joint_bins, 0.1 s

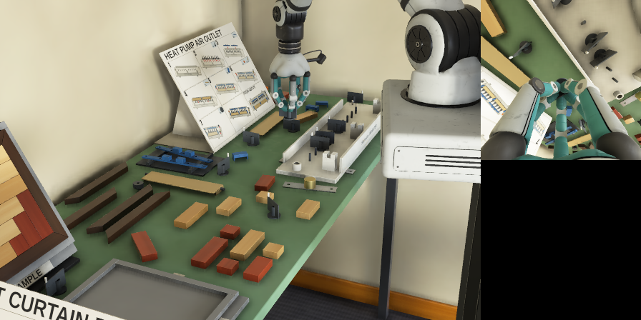R joints 54 44 93 0 43 -126, 401 -466 113, 0 0 -100, 31 95 0, 10, tips 0 -13 146, 11 -5 146, 8 11 145, -7 11 146, -11 -5 146. Torso joints 741. Base. Camera 191 1220 688, 19 -90 -40, -98 -19 -3

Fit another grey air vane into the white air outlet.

139 131 123 128 130 117 11 128 128 128 128 128 128 128 128 128 128 128 128 128 128 128 128 128 128 128
